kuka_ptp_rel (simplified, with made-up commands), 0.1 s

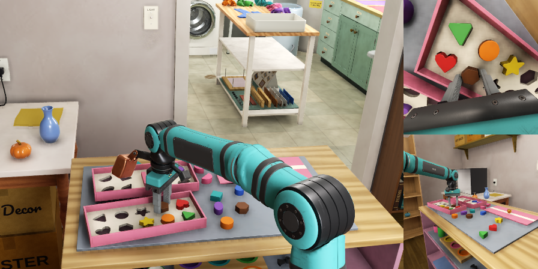R joints -33 9 94 0 77 -29, 639 371 36, 0 0 -100, -88 48 0, 45. Base. Camera -559 338 852, 90 -5 -44, -4 -100 4

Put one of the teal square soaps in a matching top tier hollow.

GRIP(50.5)
